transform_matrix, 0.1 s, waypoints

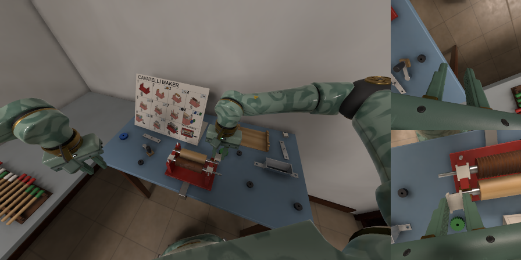R 386 -152 151, -15 9 -98, 46 89 1, 23. L 393 260 195, 0 -1 -100, -32 95 -1, 28. Base. Camera 146 -15 588, 66 -13 -74, -19 -98 0
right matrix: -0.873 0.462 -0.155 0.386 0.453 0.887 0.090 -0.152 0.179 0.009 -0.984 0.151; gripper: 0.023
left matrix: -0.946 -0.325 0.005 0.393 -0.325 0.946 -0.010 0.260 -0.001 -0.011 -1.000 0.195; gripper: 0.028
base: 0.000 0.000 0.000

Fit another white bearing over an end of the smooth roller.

right matrix: -0.857 0.495 -0.144 0.398 0.484 0.869 0.101 -0.140 0.175 0.017 -0.984 0.129; gripper: 0.000
left matrix: -0.946 -0.325 0.005 0.393 -0.325 0.946 -0.011 0.261 -0.001 -0.012 -1.000 0.196
base: 0.000 -0.001 0.001
